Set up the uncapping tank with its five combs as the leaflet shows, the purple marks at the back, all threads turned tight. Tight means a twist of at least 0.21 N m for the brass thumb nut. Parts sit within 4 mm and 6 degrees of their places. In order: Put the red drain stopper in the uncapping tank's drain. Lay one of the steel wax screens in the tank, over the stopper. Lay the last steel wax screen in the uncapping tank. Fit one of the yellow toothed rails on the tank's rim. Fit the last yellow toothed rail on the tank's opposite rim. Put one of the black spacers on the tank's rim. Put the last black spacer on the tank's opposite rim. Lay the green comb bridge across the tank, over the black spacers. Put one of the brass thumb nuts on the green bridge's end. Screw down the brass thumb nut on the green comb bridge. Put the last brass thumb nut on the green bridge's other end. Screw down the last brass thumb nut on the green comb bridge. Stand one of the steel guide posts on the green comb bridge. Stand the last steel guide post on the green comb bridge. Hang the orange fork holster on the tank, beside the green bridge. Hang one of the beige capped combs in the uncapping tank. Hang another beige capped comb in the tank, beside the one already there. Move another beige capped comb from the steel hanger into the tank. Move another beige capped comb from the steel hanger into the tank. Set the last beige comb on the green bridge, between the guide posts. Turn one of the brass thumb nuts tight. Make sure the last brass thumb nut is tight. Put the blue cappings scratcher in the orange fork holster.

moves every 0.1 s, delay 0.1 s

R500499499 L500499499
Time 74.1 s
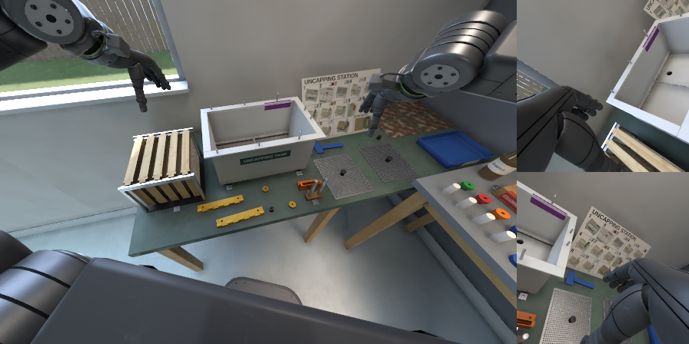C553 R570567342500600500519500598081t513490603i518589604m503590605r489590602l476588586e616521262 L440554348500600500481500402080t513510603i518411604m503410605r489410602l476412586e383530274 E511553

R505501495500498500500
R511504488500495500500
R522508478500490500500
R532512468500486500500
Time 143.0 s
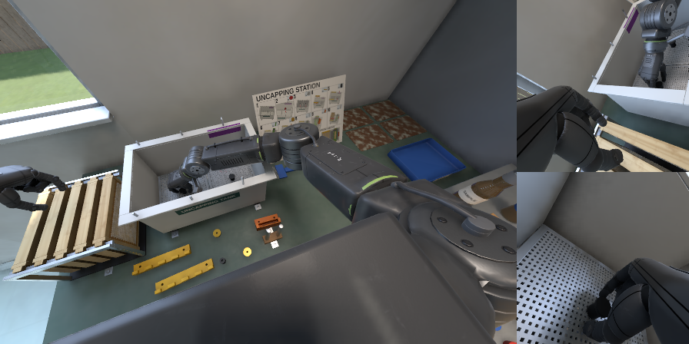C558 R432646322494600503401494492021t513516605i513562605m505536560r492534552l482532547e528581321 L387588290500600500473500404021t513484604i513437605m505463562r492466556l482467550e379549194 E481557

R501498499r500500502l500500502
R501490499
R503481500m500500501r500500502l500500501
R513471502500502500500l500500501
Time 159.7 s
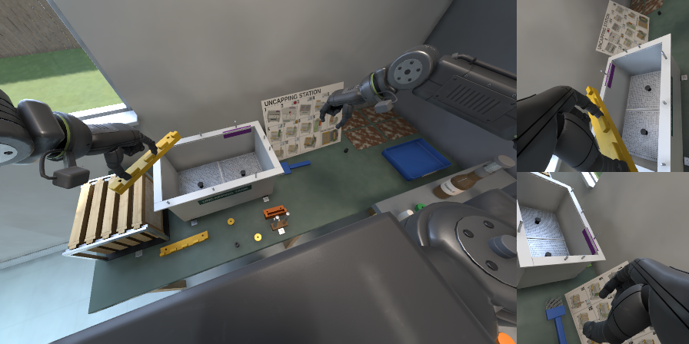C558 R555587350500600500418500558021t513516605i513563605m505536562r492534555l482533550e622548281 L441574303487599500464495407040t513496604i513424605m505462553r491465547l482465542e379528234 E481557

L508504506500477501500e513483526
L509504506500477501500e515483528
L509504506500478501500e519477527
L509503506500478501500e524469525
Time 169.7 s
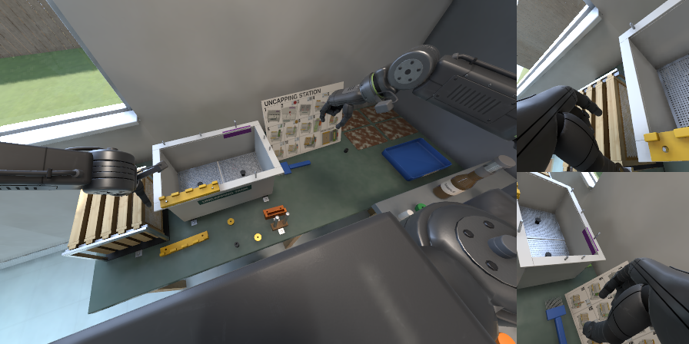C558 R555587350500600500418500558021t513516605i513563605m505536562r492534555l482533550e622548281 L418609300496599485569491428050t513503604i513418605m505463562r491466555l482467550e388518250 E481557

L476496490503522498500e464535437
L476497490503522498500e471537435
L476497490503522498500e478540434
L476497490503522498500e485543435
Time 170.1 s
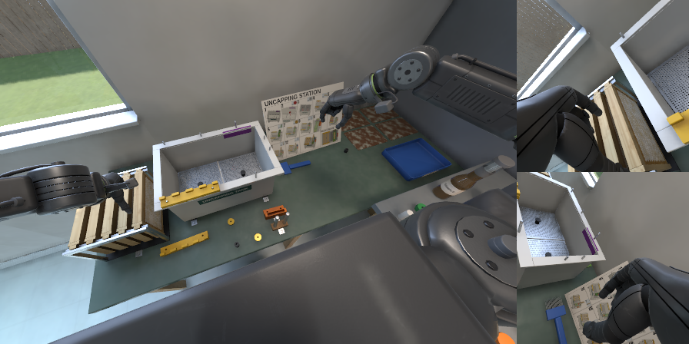C558 R555587350500600500418500558021t513516605i513563605m505536562r492534555l482533550e622548281 L410608298496599489547492412050t513503604i513418605m505463562r491466555l482467550e377531227 E481557

L476496491503523498500e492545439
L476497491502523498500e497544445
L476497490502523498500
L476497490503522498500
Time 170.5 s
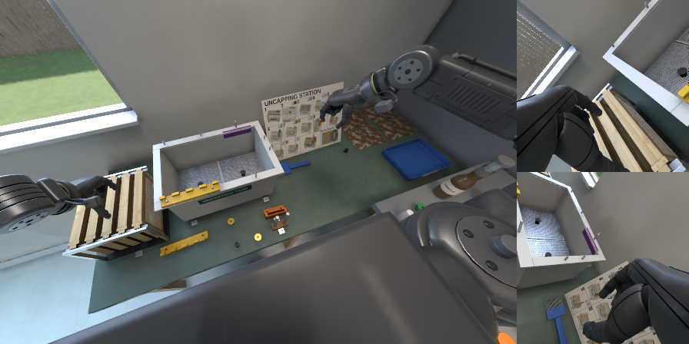C557 R555587350500600500418500558021t513516605i513563605m505536562r492534555l482533550e622548281 L401607295496600493520494402050t513503604i513418605m505463562r491466555l482467550e375547206 E481557

L476496490503522498500
L476496490503522498500
L476496490502522498500e505509482
L479497492502520498500e503504489
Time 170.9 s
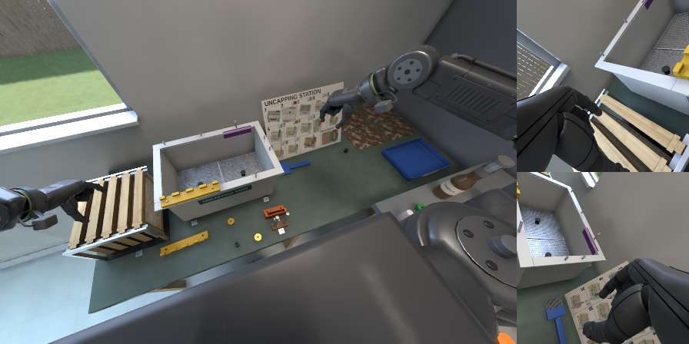C557 R555587350500600500418500558021t513516605i513563605m505536562r492534555l482533550e622548281 L393606292498600498493497400050t513503604i513418605m505463562r491466555l482467550e378554196 E481557

L482497493502517499500e501500494
L489498495502512499500
L495498497501506500500
hold
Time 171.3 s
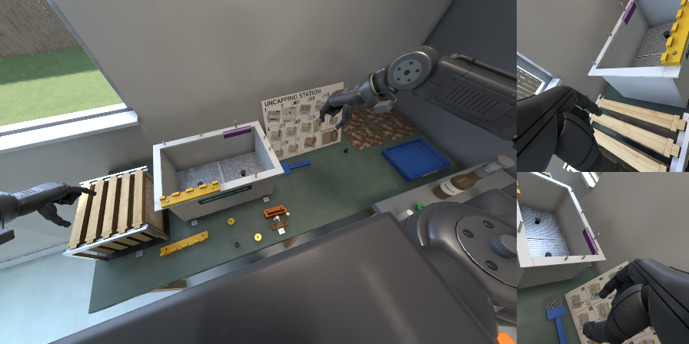C558 R555587350500600500418500558021t513516605i513563605m505536562r492534555l482533550e623548281 L387605290500600500474500403050t513503604i513418605m505463562r491466555l482467550e379554194 E481557

hold
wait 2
L501500499
L502500499
hold
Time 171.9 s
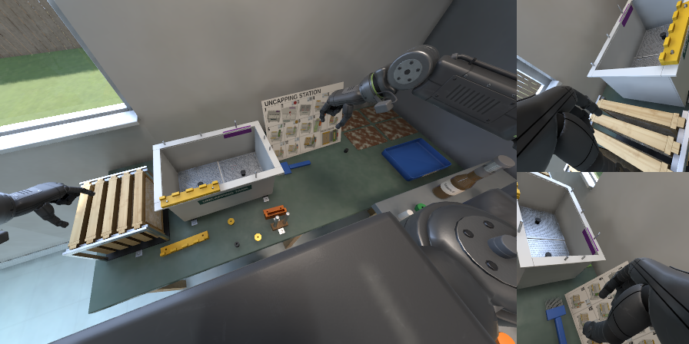C557 R555587350500600500418500558021t513516605i513563605m505536562r492534555l482533550e622548281 L387605290500600500473500404050t513503604i513418605m505463562r491466555l482467550e379554194 E481557

hold
hold
hold
B498494500
B495482500
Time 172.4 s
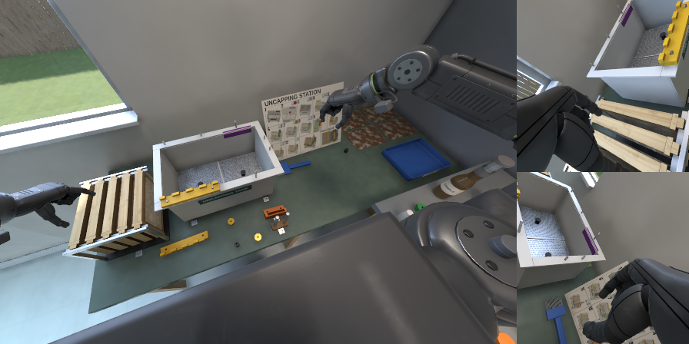C557 R555587350500600500418500558021t513516605i513563605m505536562r492534555l482533550e623548281 L387606290500600500473500404050t513503604i513418605m505463562r491466555l482467550e379554194 E481557

B491468500
B488456499
B485447499
B484443499
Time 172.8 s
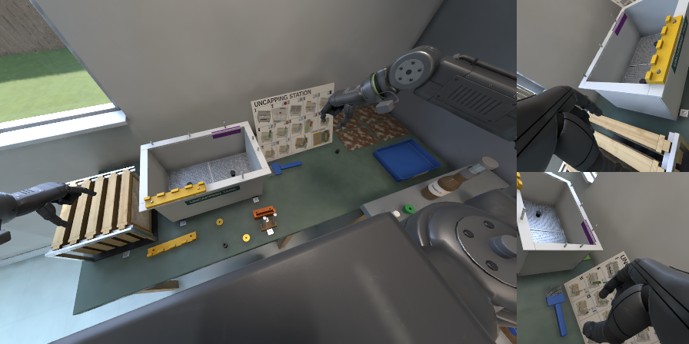C557 R556587350500600500418500558021t513516605i513563605m505536562r492534555l482533550e623548281 L388605290500600500473500404050t513503604i513418605m505463562r491466555l482467550e379554194 E481557

B484443500
B486448500
B488457500
B492469499
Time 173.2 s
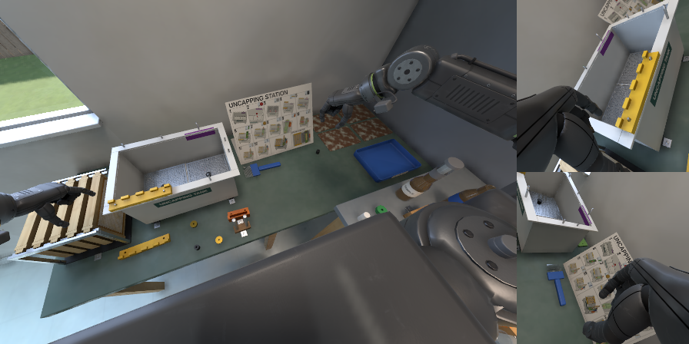C558 R555588350499600500418499558021t513516605i513563605m505536562r492534555l482533550e621549281 L386605290499600500473500404050t513503604i513418605m505463562r491466555l482467550e377554194 E481557

B495483500
hold
hold
hold
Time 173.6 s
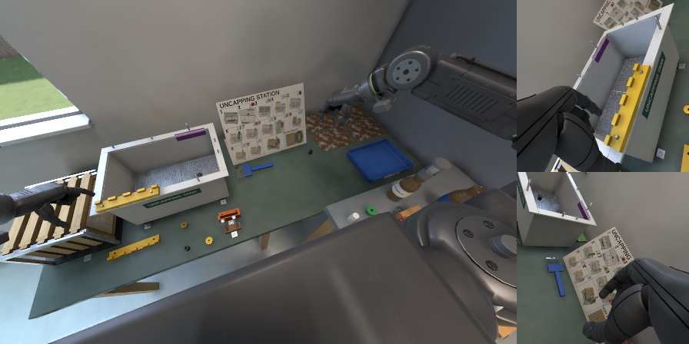C557 R554587350500600500418500558021t513516605i513563605m505536562r492534555l482533550e622548282 L386605289500600500474500404050t513503604i513418605m505463562r491466555l482467550e378554194 E481557

hold
L504498500
hold
hold
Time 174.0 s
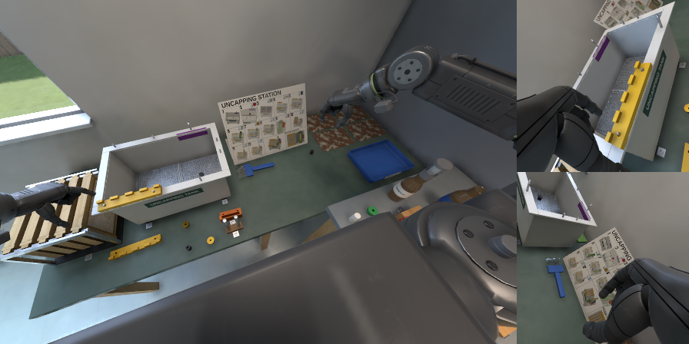C558 R555587350500600500418500558021t513516605i513563605m505536562r492534555l482533550e622548281 L387605290500600500473500404050t513503604i513418605m505463562r491466555l482467550e378554194 E481557

hold
hold
Li500499500m500500501
Lt500502500i502497500m499499510
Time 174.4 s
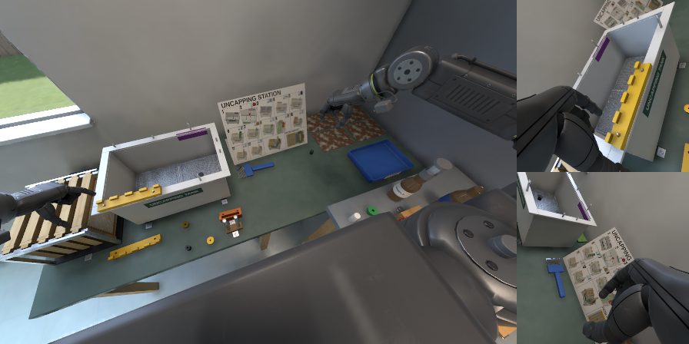C557 R555587350500600500418500558021t513516605i513563605m505536562r492534555l482533550e623548281 L387605290500600500473500404050t513503604i513418605m505463562r491466555l482467550e379554194 E481557

Lt500504500i505495500m499491528
Lt500506499i506495499m499467539
Lt500505499i505496499m501450531
Lm501461515
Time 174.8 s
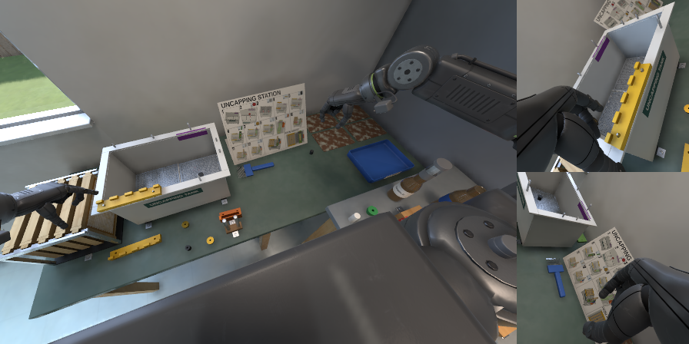C557 R555587350500600500418500558021t513516605i513563605m505536562r492534555l482533550e622548281 L387605290500600500473500404073t512509604i519412605m504434604r491466555l482467550e378554194 E481557

Lm501476502
hold
hold
L500490499500499500500t500495501i500509501m500506499
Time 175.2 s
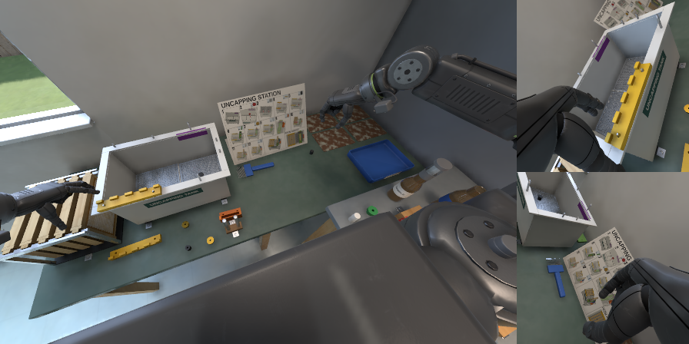C558 R555587350500600500418500558021t513516605i513563605m505536562r492534555l482533550e622548281 L387605290500600500473500404080t512510603i520411604m505411606r491466555l482467550e378554194 E481557

L500479499t500489501i500514501m500512499
L501463499500497500500t500487501i500514501m500511500
L501453496500496500500t500488500i500512500m500512500
L503454482500493500500t500489500i500504500m500511500
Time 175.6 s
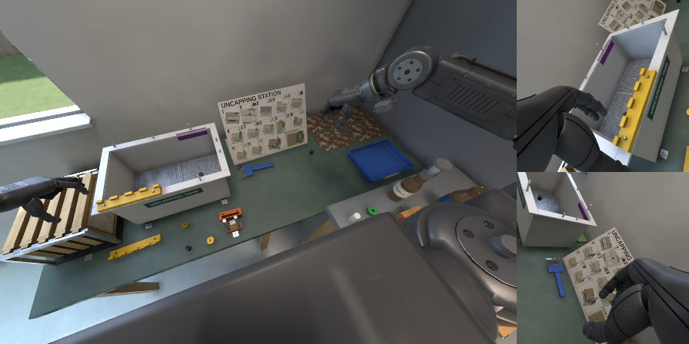C558 R555587350500600500418500558021t513516605i513563605m505536562r492534555l482533550e622548281 L387594289500600500476500403058t513497605i520427606m505424605r491466555l482467550e379554193 E481557

L505467467500491500500t500495500i500504500m500505500
L505498462500488500500t500499500i501500500m500501500e518525466
L503528468500486500500t500496500i500503500m500501500e520525466
L501550482500486499500t500498500i500502500m500502500e515516478
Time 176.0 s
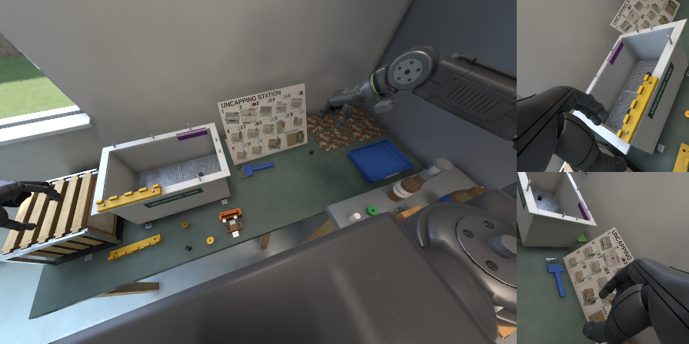C557 R555587350500600500418500558021t513516605i513563605m505536562r492534555l482533550e622548282 L388591279499600500490500401048t513491605i520430606m505430605r491466555l482467550e384561183 E481557

L499559493500487500500t500497500e509507487
L497563499499488500500t500492499i500504499m500505499r500500499l500500499e502499495
L497564500500489500500t500498500i500501500m500501500r500501500l500500501e496489504
L497564500500488500500t500501500l500500501e489480513
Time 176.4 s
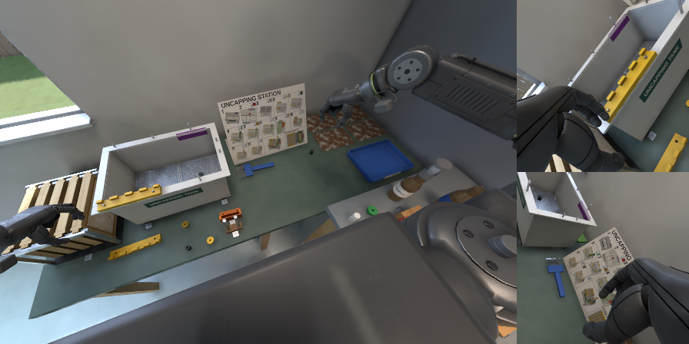C557 R555587350500600500418500558021t513516605i513563605m505536562r492534555l482533550e622548282 L388613277500600500506500400038t513485604i520434605m505434605r491466555l482467549e386561180 E481557

L497564499500488500500i500498500e485480523
L497564500500488500500e482485535
L498564501501489500500e481490543
L498564501501489500500t500501500e481496550
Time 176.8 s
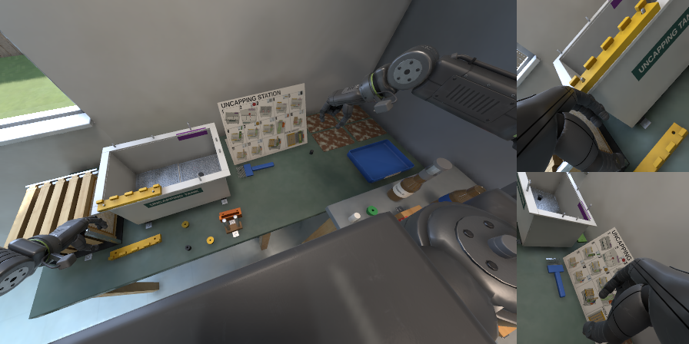C557 R555587351500600500418500558021t513516605i513563605m505536562r492534555l482533550e622549282 L386636278500600499521499402043t512488604i520432605m505432605r491467555l482467550e380555191 E481557

L498564501501489500500e486504554
L498562501500489500500e490516551
L499557501500489500500e495524543
L500546500501492500500
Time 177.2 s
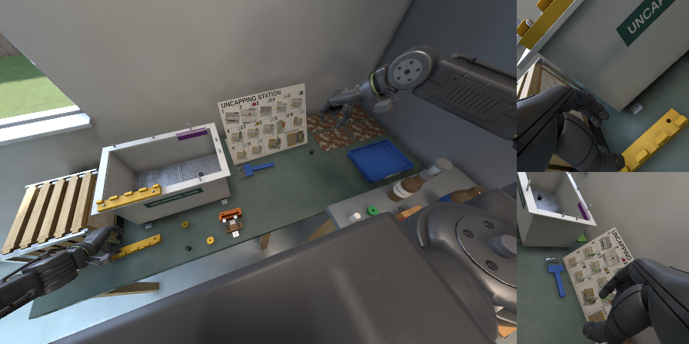C558 R555587350500600500418500558021t513516605i513563605m505536562r492534555l482533550e622548281 L385658278500600499534499406044t512489604i520432605m505432605r491467555l482467550e376559208 E481557

L500532500
L501517499
L501507499
hold
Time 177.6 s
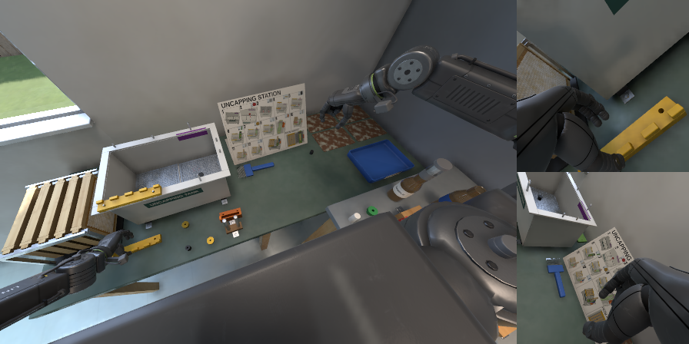C558 R555587350500600500418500558021t513516605i513563605m505536562r492534555l482533550e622548281 L385667278500600500537500407044t512489604i520432605m505432605r491467555l482467550e376564214 E481557

hold
L500499500
hold
hold
L500499500
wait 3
L499505499
L499511499
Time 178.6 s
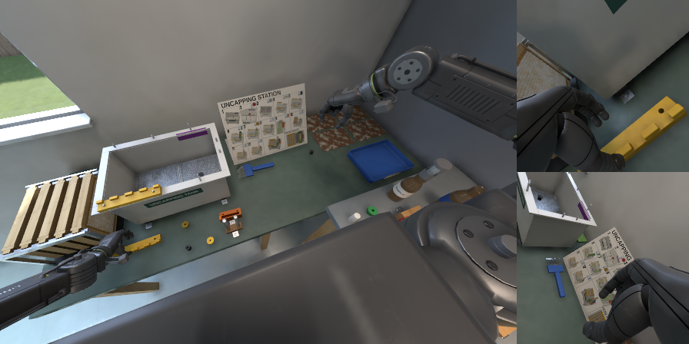C558 R555587350500600500418500558021t513516605i513563605m505536562r492534555l482533550e622548281 L385667278500600500537500407044t512489604i520432605m505432605r491467555l482467550e376564214 E481557

L500518499
L500521499
L500520499
L500516499500499501500
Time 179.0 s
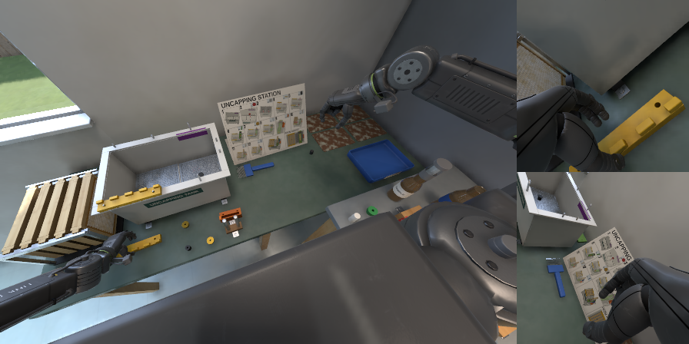C558 R555587350500600500418500558021t513516605i513563605m505536562r492534555l482533550e622548281 L385674278500600500537500407044t512489604i520432605m505432605r491467555l482467550e377569217 E481557

L500510499
hold
L500501499500500500500
hold
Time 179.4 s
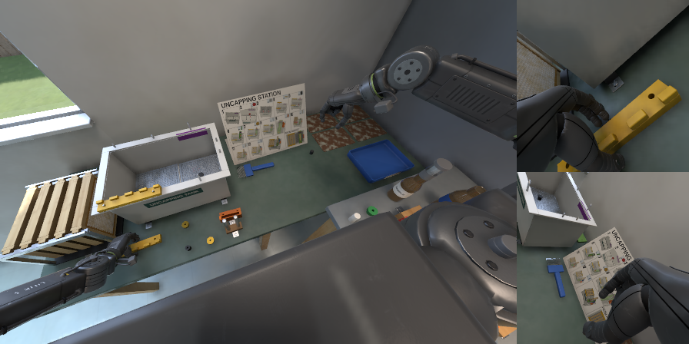C558 R555587350500600500418500558021t513516605i513563605m505536562r492534555l482533550e622548281 L385677278500600500538500407044t512489604i520432605m505432605r491467555l482467550e377571219 E481557

Lt500497500i500503500m500503500
Lt500495500i500505500m500505500
Lt500495500m500505500
Lt500495500i500505500m500505500
Lt500496500i500504500m500505500
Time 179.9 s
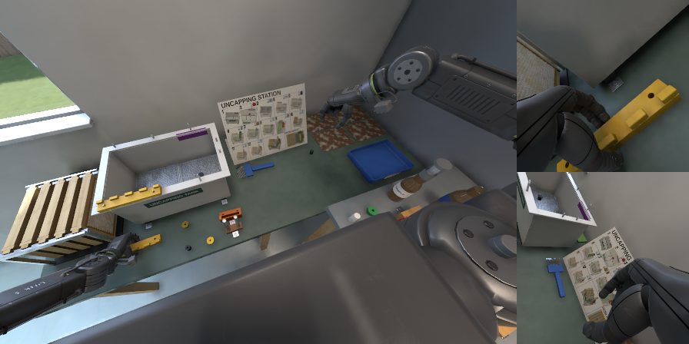C558 R555587350500600500418500558021t513516605i513563605m505536562r492534555l482533550e622548281 L385677278500600500538500407035t512485604i520437605m505437605r491467555l482467550e377571219 E481557

Lt500496500i500504500m500505500
Lt500496500i500504500m500505500
Lt500501500i500504500m500499500
Lt500498499i500499500m500501499
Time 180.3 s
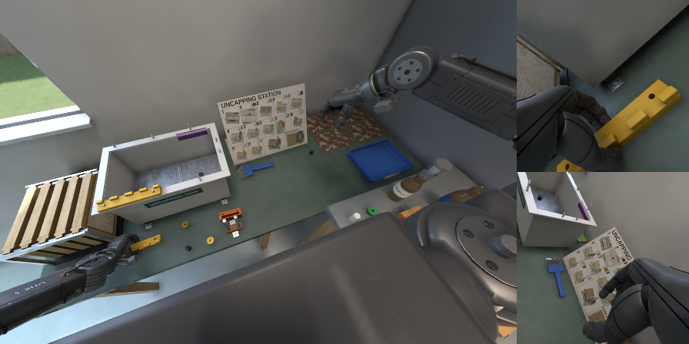C558 R555587350500600500418500558021t513516605i513563605m505536562r492534555l482533550e622548281 L385677278500600500538500407028t513482605i520441605m505441606r491467555l482467550e377571219 E481557

Lt501492498i500502499m500504498l501500499
Lt501485497i499504499m500507498r500500498l501500498
Lt501484497i499507499m500508498
L500498500r500500497l501500498
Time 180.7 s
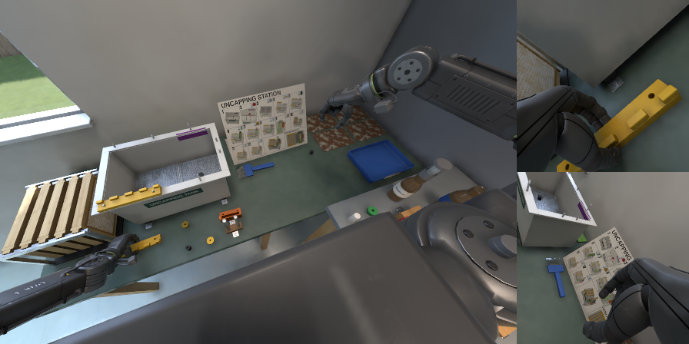C558 R555587350500600500418500558021t513516605i513563605m505536562r492534555l482533550e622548281 L385677278500600500538500407026t513481604i520441605m505441605r491467554l482467549e377571219 E481557

L500493500l501500498
L500487500i499507498r500500498
L500483499r500500498l500500498
L500483499
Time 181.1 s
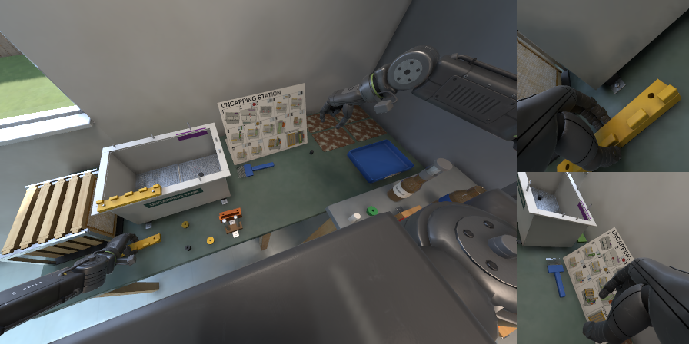C558 R555587350500600500418500558021t513516605i513563605m505536562r492534555l482533550e623548281 L385674278500600500538500407026t513480604i520441605m505442605r492467552l483467547e377568217 E481557

L500488499r500500498l500500498
hold
Lr500499498l500499498
hold
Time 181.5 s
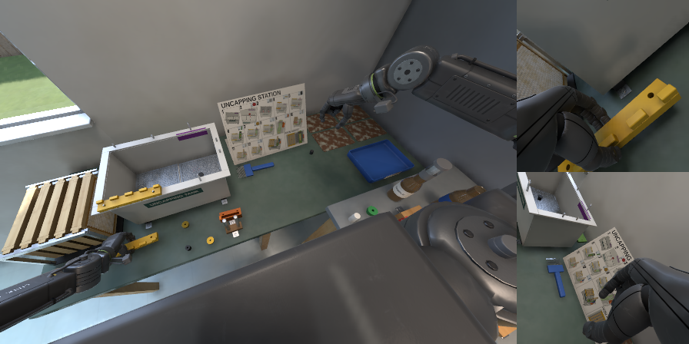C558 R555587350500600500418500558021t513516605i513563605m505536562r492534555l482533550e622548281 L385671278500600500538500407026t513480605i519441605m505442605r492466549l482467544e376567215 E481557

hold
L501490499
L501478499r500499499l500499499
L500462499
L500449499
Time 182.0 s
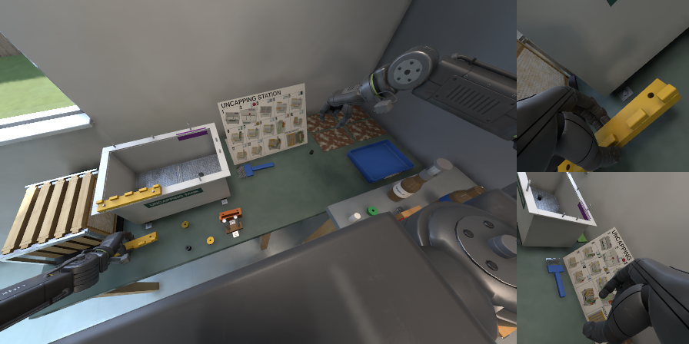C558 R555587350500600500418500558021t513516605i513563605m505536562r492534555l482533550e623548281 L385666278500600500538500407026t513480605i519441605m505442605r492465548l482466543e376563211 E481557

L500439499500501500500
L501435499t500486496m499508497r500499499
L501434500
L500434502
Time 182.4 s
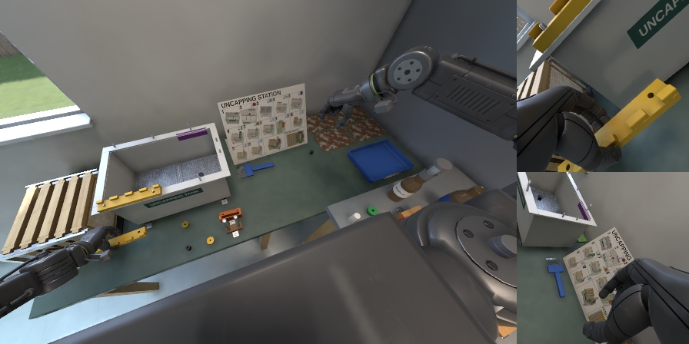C557 R555587350500600500418500558021t513516605i513563605m505536562r492534555l482533550e622548281 L385645278499600500537500407026t513481604i519442605m505442605r492465547l482465543e377554197 E481557

L500435508
L500438517499501500500
L499447532
L499459545
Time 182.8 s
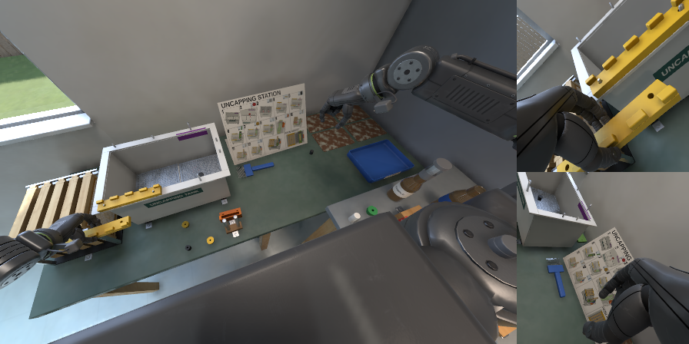C557 R555587351500600500418500558021t513516605i513563605m505536562r492534555l482533550e622549282 L384622282499600499537500407026t512481604i519442605m505442605r492464547l482465543e379551193 E481557

L498474556500501500500
L499485562
L499494564500501501500e491502565
L499497565500501501500e496500566
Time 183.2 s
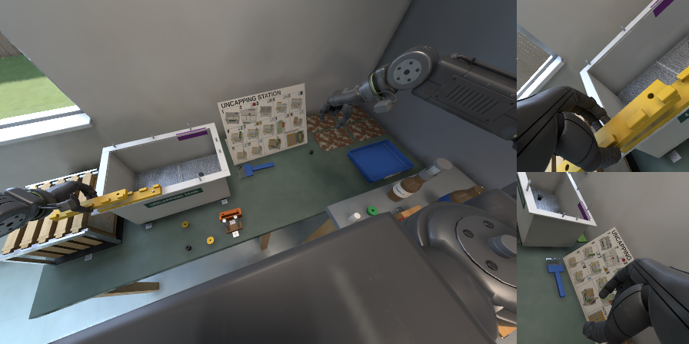C558 R555588350500600500418500558021t513516605i513563605m505536562r492534555l482533550e622548281 L384613302500600498536498407026t512481604i519442605m505442605r492464547l482465543e375553212 E481557

L498499565e501499565
L498499565500501501500
L498500566
L498500566501501501500
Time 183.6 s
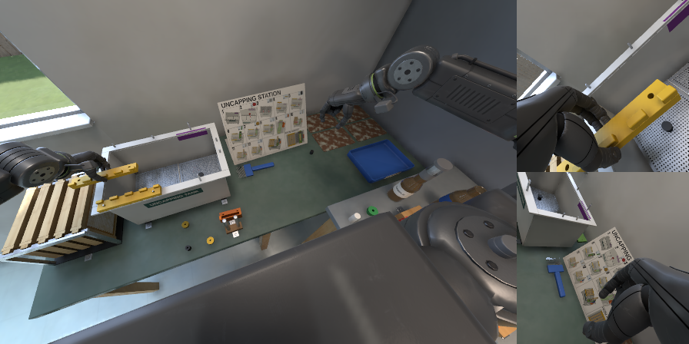C558 R555587350500600500418500558021t513516605i513563605m505536562r492534555l482533550e623548281 L383613326499600497534498406026t512481604i519442605m505442605r492464547l482465543e376553235 E481557

L498500566501501501500
L498500564
L499499562e532504561
L498500556501501501500
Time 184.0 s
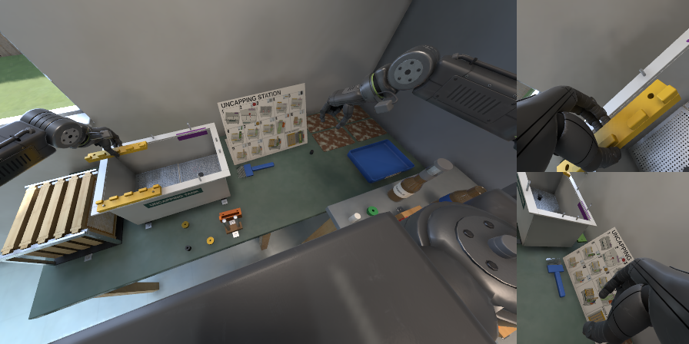C558 R555587350500600500418500558021t513516605i513563605m505536562r492534555l482533550e623548281 L382613349499600497533497406026t512481604i519442605m505442605r492464547l482465543e385554257 E481557

L498505540
L498512521
L498512507
L498507500
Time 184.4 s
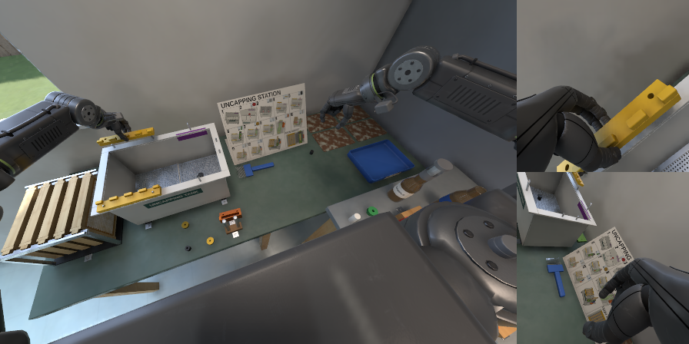C558 R555588350500600500418500558021t513516605i513563605m505536562r492534555l482533550e622548280 L382615363499600497532497405026t512481604i519442605m505442605r492464547l482465543e392557268 E481557

hold
hold
hold
hold
hold
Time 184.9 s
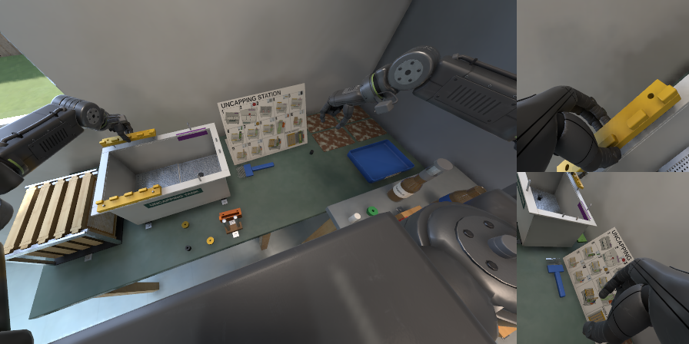C558 R555588350500600500418500558021t513516605i513563605m505536562r492534555l482533550e623548280 L382616363498600498532498405026t512481604i519442605m505442605r492464547l482465543e392558268 E481557

hold
L500499497
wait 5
L499500498501499499500
L499501498
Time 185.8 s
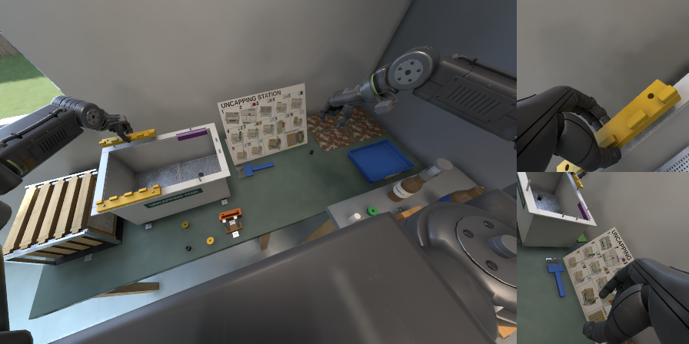C558 R555588350500600500418500558021t513516605i513563605m505536562r492534555l482533550e623548280 L382616363498600498532498405026t512481604i519442605m505442605r492464547l482465543e392558268 E481557

L499504498
L500505499
L500506499
L500505499
